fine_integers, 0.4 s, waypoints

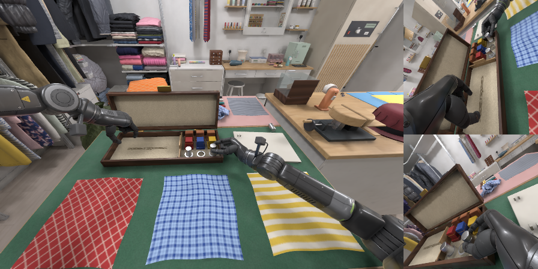R 574 -83 859, 18 95 -28, 98 -19 -2, 12, tips 15 27 125, 15 63 126, 7 44 69, -10 41 61, -22 40 55. L 569 259 927, 15 10 -98, -57 82 -1, 26, tips 15 -19 124, 15 -75 125, 6 -43 74, -10 -40 66, -21 -39 59. Base. Head -3 30. Camera 170 -4 1269, 77 -4 -64, -5 -100 1
57429,-8316,85913,-15757,-12786,-11648,1156,1518,2676,12495,1545,6304,12589,686,4361,6896,-974,4135,6071,-2160,4007,5493,56911,25870,92723,-8949,28326,713,2571,1460,-1855,12425,1512,-7504,12541,618,-4347,7438,-1019,-4010,6633,-2135,-3917,5946,0,0,0,-508,5239

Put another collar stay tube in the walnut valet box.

57419,-8515,85513,-15755,-12785,-11647,0,1576,3376,12364,1615,5653,12479,679,4355,6878,-984,4055,6155,-2127,3953,5560,56926,25925,92684,-8946,28327,715,2549,1477,-1891,12428,1507,-7464,12538,613,-4338,7438,-1035,-4069,6639,-2109,-3920,5951,46,63,2,-504,5239
